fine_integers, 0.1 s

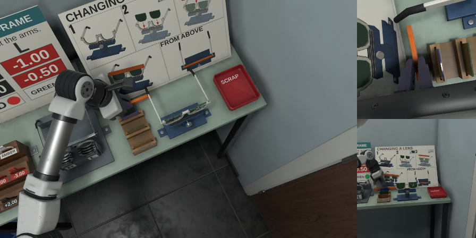R 860 -66 36, 5 -41 -91, -99 -13 0, 8. Camera 505 -101 880, 30 -10 -95, -31 -95 1
85971,-6624,3564,21229,-18671,4568,794

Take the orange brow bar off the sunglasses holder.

85979,-7035,1935,21183,-18713,4563,10
